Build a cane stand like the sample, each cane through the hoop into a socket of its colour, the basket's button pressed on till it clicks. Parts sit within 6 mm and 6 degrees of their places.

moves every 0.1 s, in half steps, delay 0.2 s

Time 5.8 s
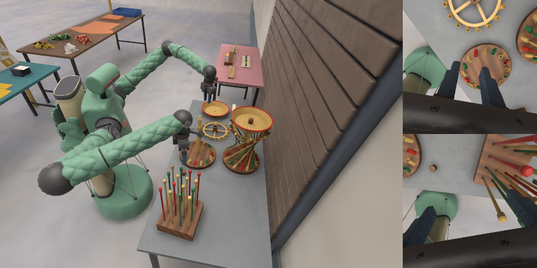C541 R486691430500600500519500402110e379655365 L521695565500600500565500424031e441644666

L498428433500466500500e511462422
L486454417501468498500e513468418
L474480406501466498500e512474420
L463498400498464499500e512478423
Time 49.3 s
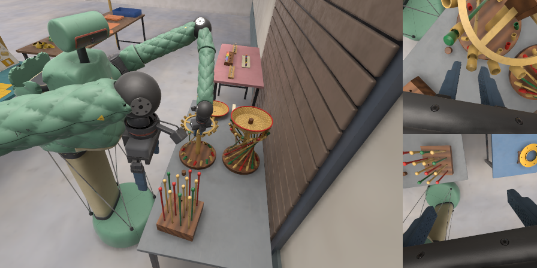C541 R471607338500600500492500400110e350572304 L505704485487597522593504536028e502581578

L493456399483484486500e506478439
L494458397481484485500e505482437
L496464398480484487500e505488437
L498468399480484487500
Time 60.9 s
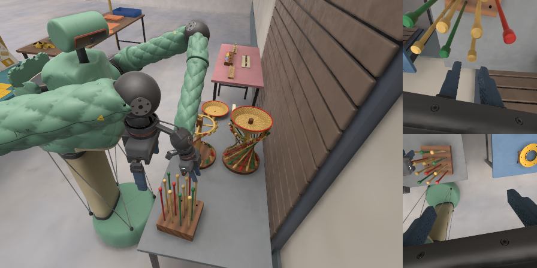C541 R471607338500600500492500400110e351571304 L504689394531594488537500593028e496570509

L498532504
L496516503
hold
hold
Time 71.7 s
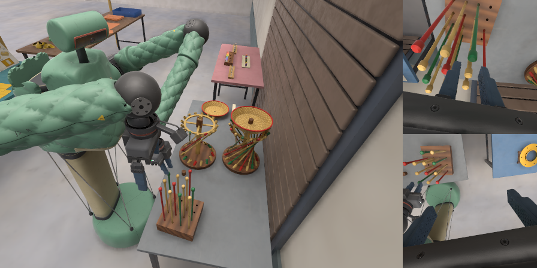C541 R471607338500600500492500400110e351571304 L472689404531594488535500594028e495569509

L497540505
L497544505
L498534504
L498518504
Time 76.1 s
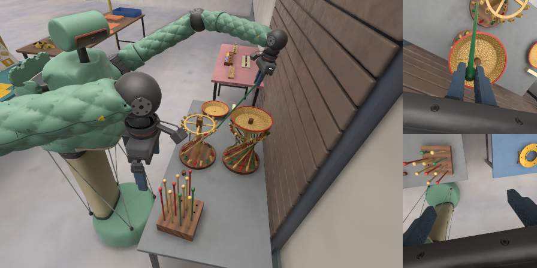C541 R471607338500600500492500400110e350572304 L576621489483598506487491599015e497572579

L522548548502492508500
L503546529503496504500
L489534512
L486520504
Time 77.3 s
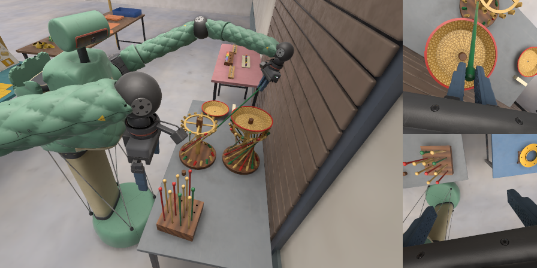C541 R471607338500600500492500400110e350572304 L585635504472596508478486597015e501581580

L495494504
hold
hold
L493510505498498499500
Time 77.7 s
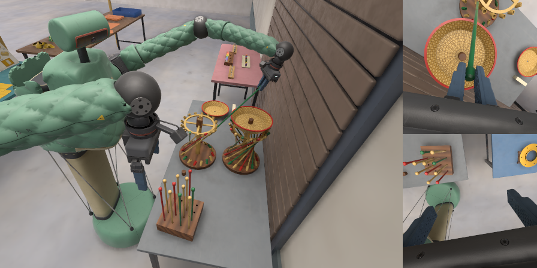C541 R471607338500600500492500400110e350572304 L585635504472596508478486597015e501581581

L486522509
L477530508498498499500
L469536506
L455550503499500497500
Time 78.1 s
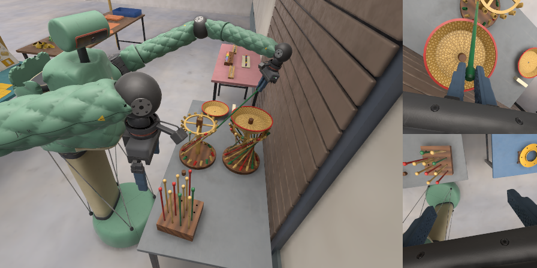C541 R471607338500600500492500400110e350572304 L584637505472596507477487596015e501582583

L441566500499500497500e496520528
L436576501e495522529
L434582501498500499500e499528527
L438582501
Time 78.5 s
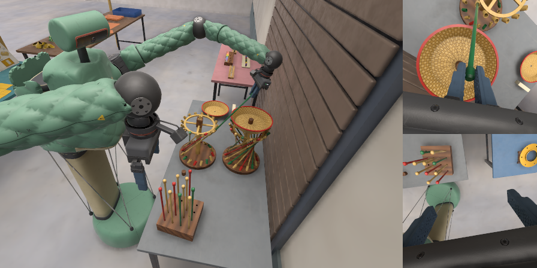C541 R471607338500600500492500400110e350572304 L575649505474596506477487596015e499584591

L441580500
L445574500500498500500
L447570501
L453560499499500497500
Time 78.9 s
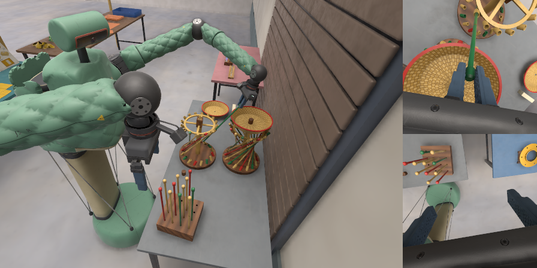C541 R471607338500600500492500400110e350572304 L562667504475597506476488596015e497589599

L459550500
L463544501e507520499
L465542502e506516497
L470536502498500499500
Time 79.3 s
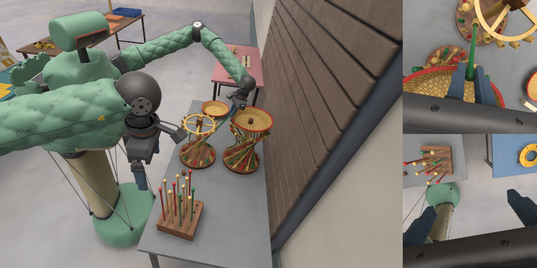C541 R471607338500600500492500400110e350572304 L552681504476597506476488596015e497594603

L474534502
L472538501500500500500
L470544500501500503500
L469546499502500505500
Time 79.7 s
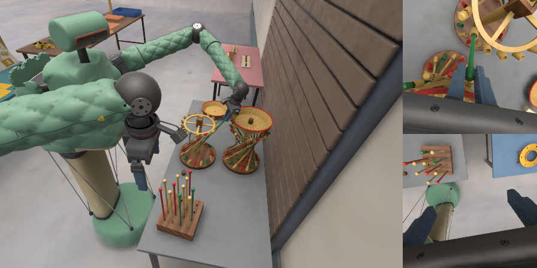C541 R471607338500600500492500400110e350572304 L546690504477597505476489596015e496597605

L473540499501500507500
L484522500
hold
hold
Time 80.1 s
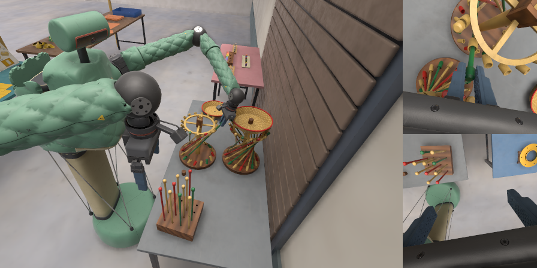C541 R471607338500600500492500400110e350572304 L540700503473596506476487596015e498601605

hold
hold
hold
L499498502
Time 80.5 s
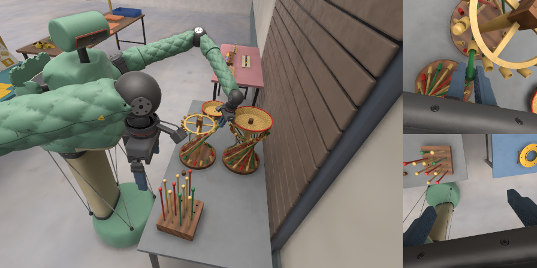C541 R471607338500600500492500400110e350572304 L540701503473596506476487596015e498602605

L502500501
hold
hold
hold
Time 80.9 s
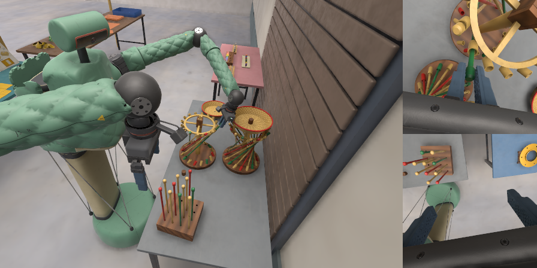C541 R471607338500600500492500400110e350572304 L540701503472596506476487596015e498602605

L492504502499502497500
L486510501500502496500
L481516501
L480520503
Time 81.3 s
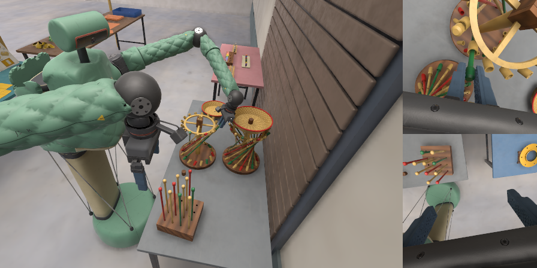C541 R471607338500600500492500400110e350572304 L539702503474596506477487597015e498602605

L480522503e508510489
L483518502
L488510501
hold
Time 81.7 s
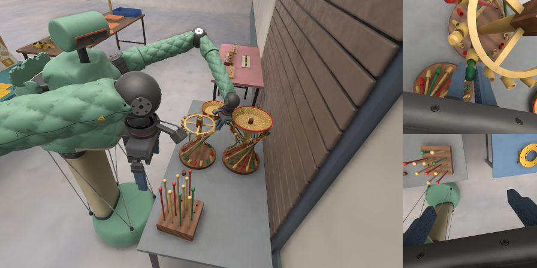C541 R471607338500600500492500400110e350572304 L536706503474596506477487596015e498603605

hold
hold
L496498503500500500513
hold
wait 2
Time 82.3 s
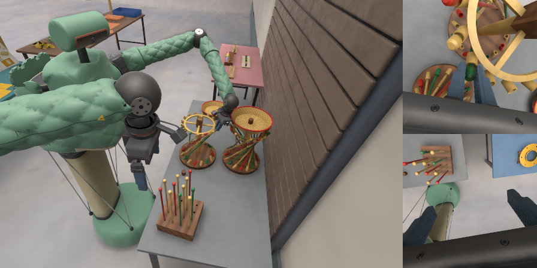C541 R471607338500600500492500400110e350572304 L535708503474596507477487596015e499604605

L499482502
L499458497
L496440491
L495434484501500498500
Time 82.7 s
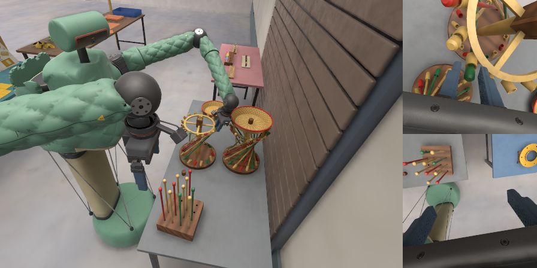C541 R471607338500600500492500400110e350572304 L535707503474596507477487596028e498603605

L491444466500502496500
L486462438499504490500
L483480414498506487500e528478427
L482488399499506486500
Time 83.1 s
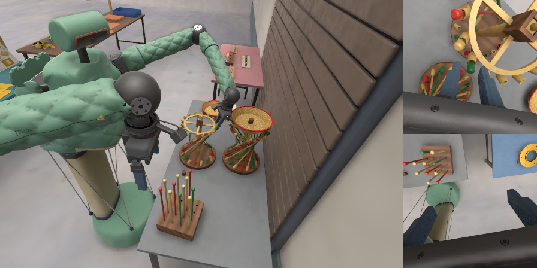C541 R471607338500600500492500400110e350572304 L534694499476597507477487597028e498597603

L478488393500508484500
L476488394498508483500
L475486395498508483500
L471486398497508485500e521484402
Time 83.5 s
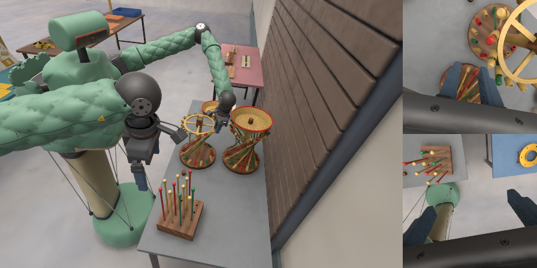C541 R471607338500600500492500400110e350572304 L530691478486599507481490598028e503592587

L466486400497506485500
L460486401498506483500
L452486404498508483500
L447486405498508483500
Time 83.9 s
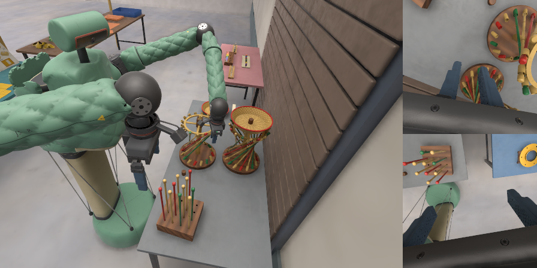C541 R471607338500600500492500400110e350571304 L524689455499600506485493599028e506587568

L440486409496508482500e498478399
L435486415497508485500e493474400
L430486419497508485500
L429484421498508483500
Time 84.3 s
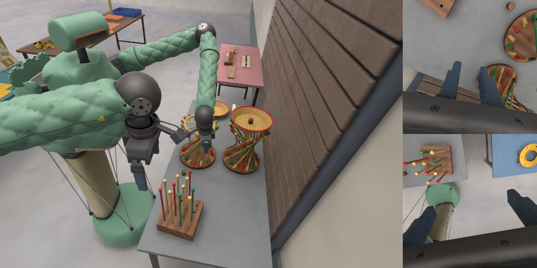C541 R471607338500600500492500400110e350571304 L513687434512599505490496599028e506581548

L426486423498508483500
L425486425497508485500
L427494429499506486500
L437506436498506487500
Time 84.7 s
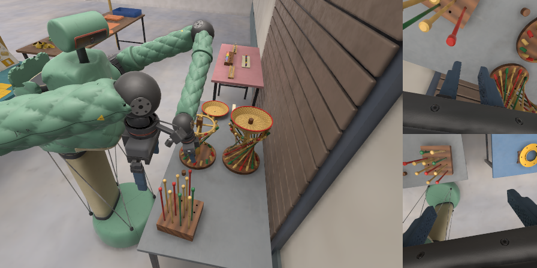C541 R471607338500600500492500400110e351571304 L498684416524597502496498600028e502574527

L453518452499504490500
L472528476498502495500
L489524494e499518468
L496512503
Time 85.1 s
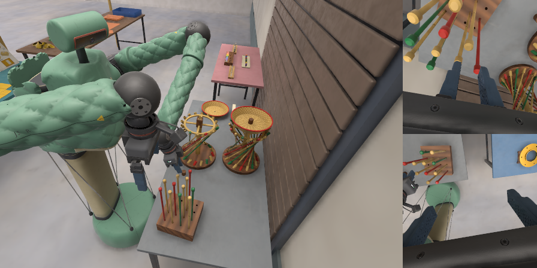C541 R471607338500600500492500400110e351571304 L485686402533594500500500600028e497572509

L496500503
hold
hold
hold
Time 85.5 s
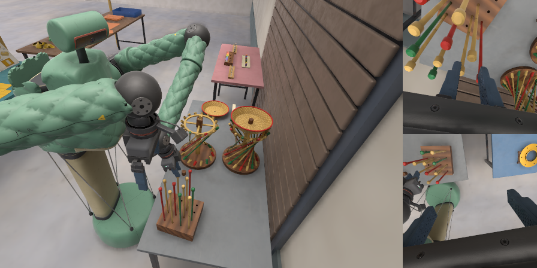C541 R471607338500600500492500400110e351570305 L483690401533594500500500600028e496573506

L498520504500502500500
L500540504
L498544504
L498532504
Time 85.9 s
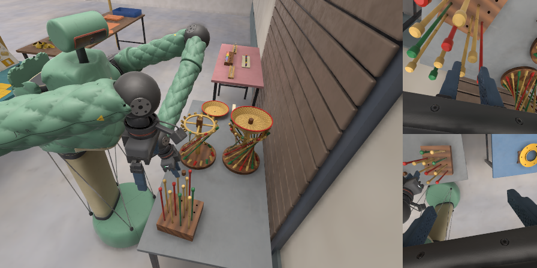C541 R471607338500600500492500400110e351571304 L483691401533594500501500600028e497574505

L497516505
hold
L496498503
L497496501501500498480
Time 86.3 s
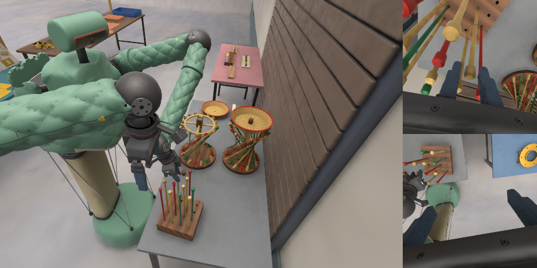C541 R471607338500600500492500400110e351571304 L483699401533594500501500600028e498578503

hold
hold
hold
L498494504
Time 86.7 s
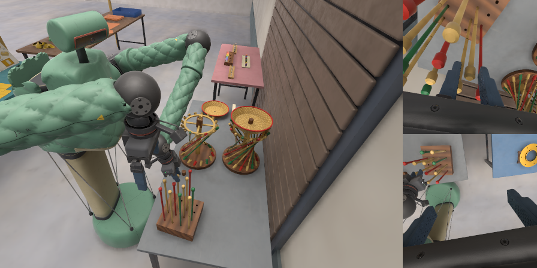C541 R471607338500600500492500400110e351571304 L483699401534594500501499600019e498578502

L498470504
L496438503
L498412504e489464521
L500398504e487456529
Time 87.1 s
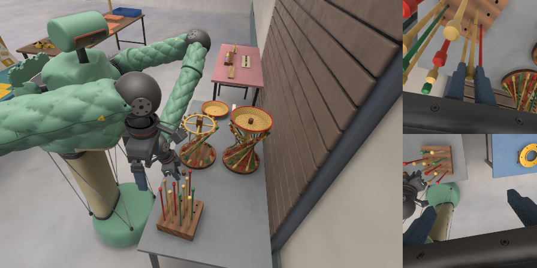C541 R471607338500600500492500400110e351571304 L483696401534594500501500600015e497577503

L506394515499500502500e490460540
L516396529498498504500e495464556
L531408548497498505500
L542422566497498505500
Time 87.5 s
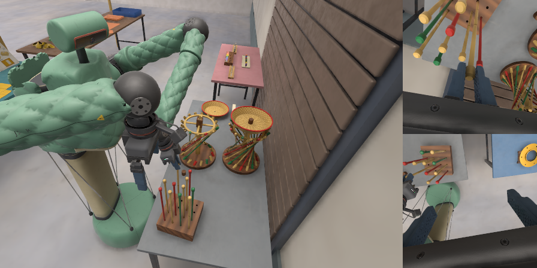C541 R471607338500600500492500400110e351571304 L484676402534594500501500600015e494566511

L548432576498496508500
L548438579498496508500
L548438579498498508500
L547440578498498508500
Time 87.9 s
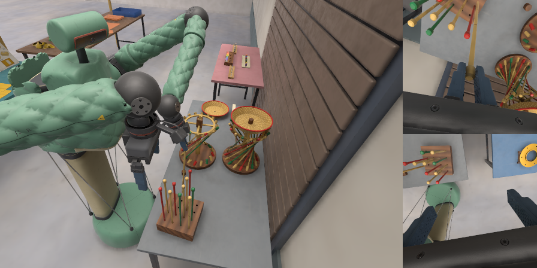C541 R471607338500600500492500400110e351571304 L493659414529596498499502600015e495560533

L548440579499496506500
L548440579499498506500e493502585
L549438581498498508500e491504584
L551436582498496508500
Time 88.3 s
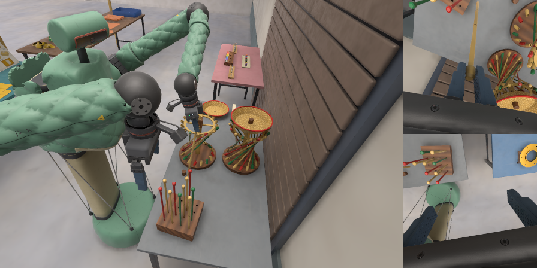C541 R471607338500600500492500400110e351571304 L504646431523597497497504600015e495560555

L549438581496496507500
L549440581496498507500
L548442579498498508500
L550440580498498508500
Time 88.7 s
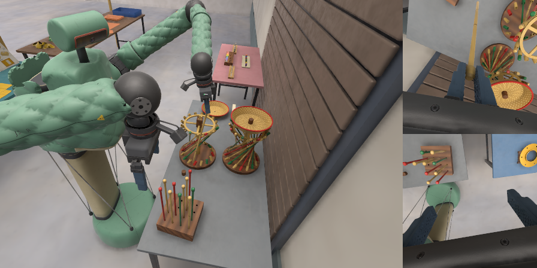C541 R471607338500600500492500400110e351571304 L515633448518598495495506600015e492561576

L552444580498496508500e486512551
L553450583498496508500
L556456585498498508500
L558462586497498510500
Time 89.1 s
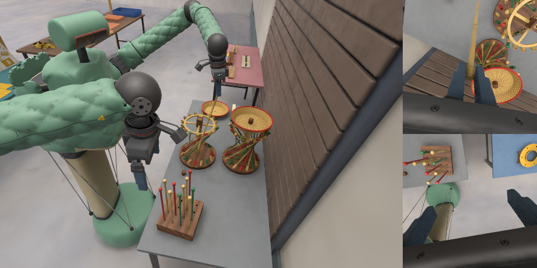C541 R471607338500600500492500400110e351572304 L527621465512599494493507599015e488563591

L563472589497496510500
L564482587497496510500e500526530
L565490585497496510500e501526523
L565496585496496512500e506530519
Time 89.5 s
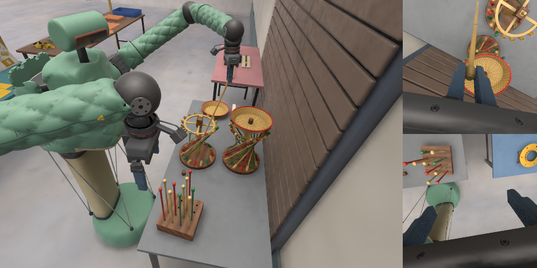C541 R471607338500600500492500400110e351572304 L541614483504600492490509599015e485568603

L566506584496496512500
L568512585496496512500
L567520582496496512500
L569528583496496512500
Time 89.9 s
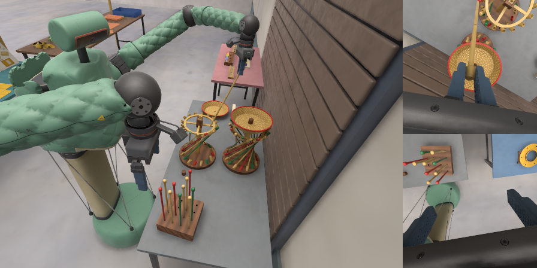C541 R471607338500600500492500400110e350572304 L556613501496599489486511599015e484574610

L567530577496496512500
L567532577496496512500
L566532576497496510500e526532482
L561532572497496510500e526528478
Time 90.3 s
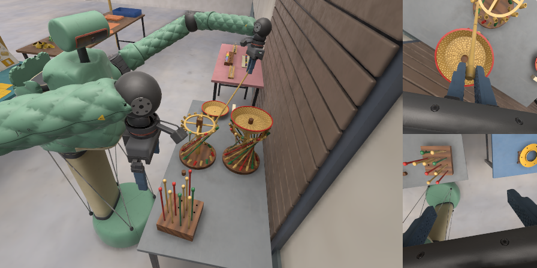C541 R471607338500600500492500400110e350572304 L571619518487598485483512598015e487583613

L544538558498496508500
L526546541499496506500
L505544521498498504500
L493534505
